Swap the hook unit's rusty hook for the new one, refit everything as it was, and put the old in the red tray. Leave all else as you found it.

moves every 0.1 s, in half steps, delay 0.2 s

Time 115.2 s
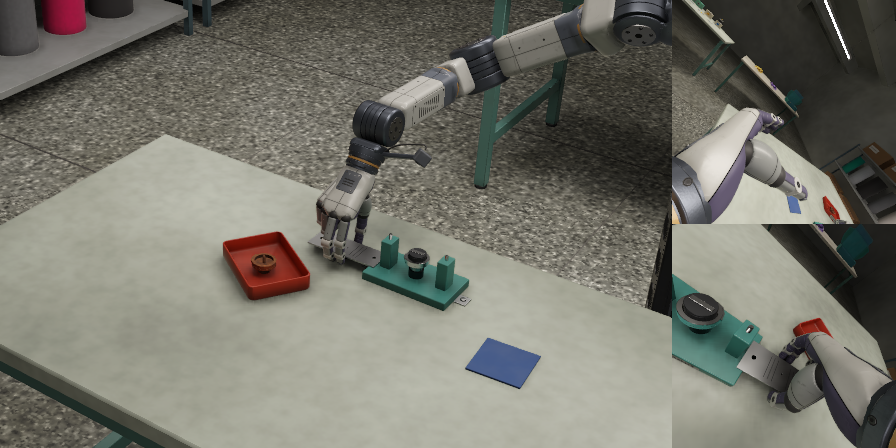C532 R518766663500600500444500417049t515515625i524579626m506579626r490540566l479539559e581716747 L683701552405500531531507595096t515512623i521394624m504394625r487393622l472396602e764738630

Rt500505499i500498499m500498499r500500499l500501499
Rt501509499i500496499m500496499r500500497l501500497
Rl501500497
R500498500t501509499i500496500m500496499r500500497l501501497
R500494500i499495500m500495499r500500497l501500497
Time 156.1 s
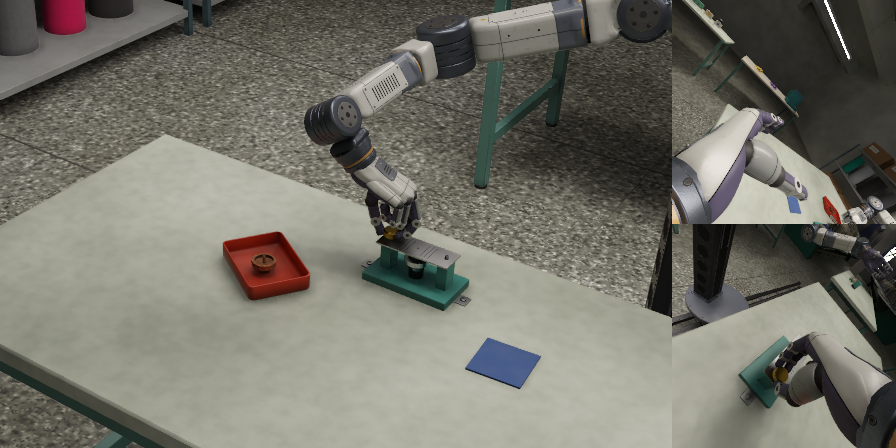C532 R535750651500600500591500458017t514531623i524563625m506563624r490540561l479540555e560691719 L683701552405500531531507595096t515512623i521394624m504394625r487393622l472396602e764738630

R501500498500540500500t504517495l500501498e505478539
R501500498500540500500t504516495i498490497m499492497r500501497l500501498e513512540
R500500500499542502500t503513496i498492497m499495498l500501498
R502500501499560502500t503508498i499495498m500498499l500501498e532560557
R502502501500588500500t502506499i499496499m501499500r499501499
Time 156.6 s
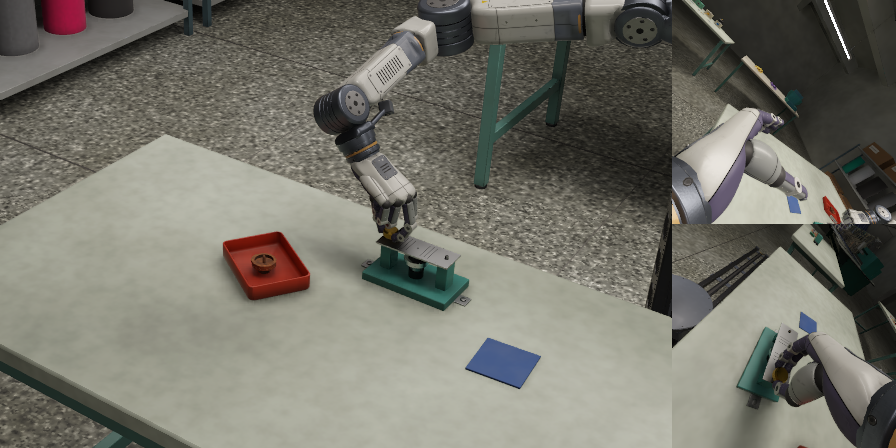C532 R535750651500600500569500427017t515530624i524562625m505562624r491541557l478541552e561689730 L683701552405500531531507595096t515512623i521394624m504394625r487393622l472396602e764738630

R499500502500604500500t502506499
R500498504500604500500t502509498m500498500r499502499
R501500503499600502500t502510498i499494499m500496499
R502502501499596502500t502508498i499494498
R502502501500592500500t502505499m500496499
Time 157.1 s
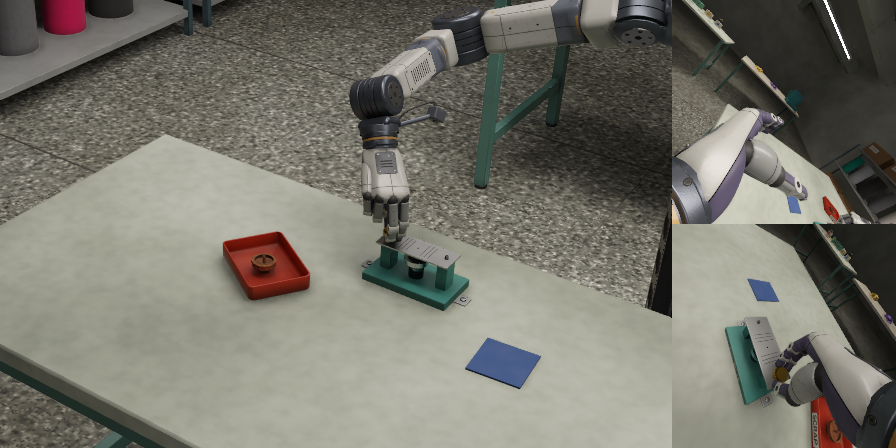C532 R535750651500600500497500400019t515530624i524564626m506564625r490542556l478542551e572701747 L683701552405500531531507595096t515512623i521394624m504394625r487393622l472396602e764738630

R502502501500592500500t502504499i499495498m500497499
R503502499500594500500t502503499i499495499r500500501l500500501
R503502499500596500500
R503502499502604501500t501504499i499494499e480514455
R503502499503614499500t501506498i499493498m500496498
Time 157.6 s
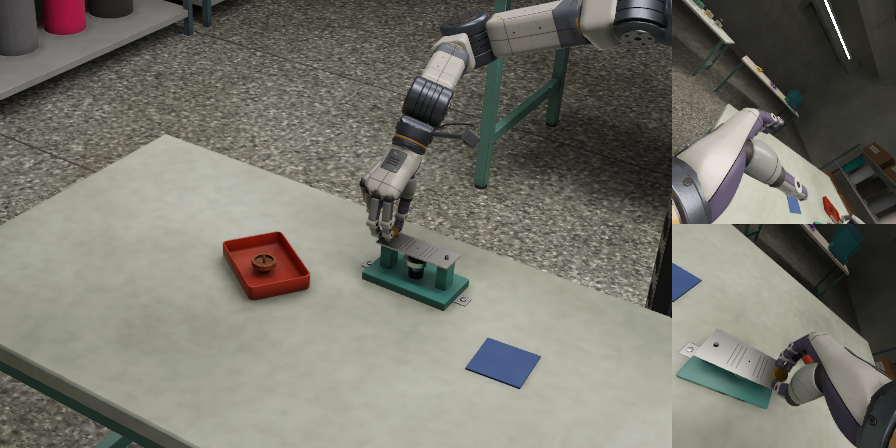C532 R535750651501600499419500441019t516530624i524564626m506564625r490542557l478542552e575706748 L683701552405500531531507595096t515512623i521394624m504394625r487393622l472396602e764738630

R503502497503614499500t501507499e456496414
R503500497502610501500t501505499i499495499m500497499r500500499e454486409
R502500501504588502500t501501500i500499500m500499500
R500500500504558500500t501498500i500502500m500501500r500500501e482500445
R500500500503514499500t501496500i500504500m500503500r500500501
